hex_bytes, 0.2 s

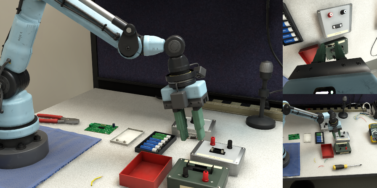R 118 328 716, 21 97 -11, 87 -23 -44, 31. Camera 421, 0 30 95, 100 1 0

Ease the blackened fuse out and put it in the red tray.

67266E7C28D581081CC41
